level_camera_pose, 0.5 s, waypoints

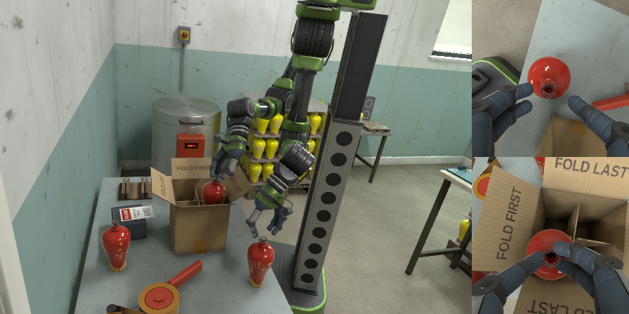R -5 504 949, -40 89 -19, -49 -3 87, 10, tips 0 -15 145, 12 12 146, -12 13 146. L 148 581 781, 0 100 1, -87 1 -49, 40, tips 0 29 145, 12 -28 146, -12 -28 146. Base. Camera 785, 5 41 91, 99 -11 0
R499626487460589481451497587010t500500500i500500500m500500500 L537645445500600501413501451040t500500500i500500500m500500500 B500500500

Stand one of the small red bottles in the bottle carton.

R499645487459589481451497587000t500517492i500485493m500483492 L537645445500600501413501451041
